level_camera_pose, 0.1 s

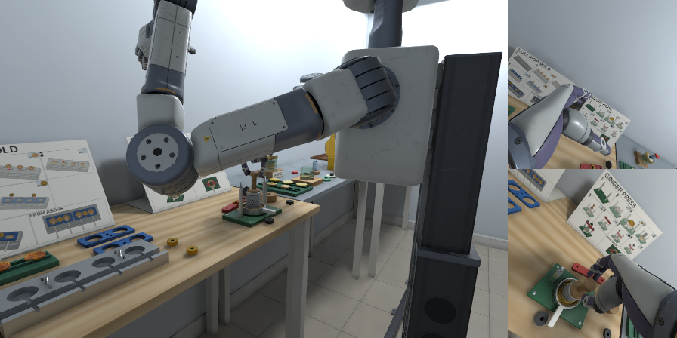R 6 209 1010, 0 100 0, -85 0 53, 37, tips 15 21 124, 24 73 125, 7 73 125, -10 40 63, -22 40 56. L -219 -142 816, 17 34 92, 98 -9 -15, 96, tips 15 12 123, 21 -106 124, 4 -106 125, -13 -107 122, -28 -104 102. Base. Camera 368, 0 19 98, 100 -1 0
R501552502500600500415500553037t500500500i500500500m500500500r500500500l500500500 L445465454517534592598491485096t500500500i500500500m500500500r500500500l500500500 B500500500

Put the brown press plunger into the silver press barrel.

R502548502500600500415500553037i500501500r500500502l501499503
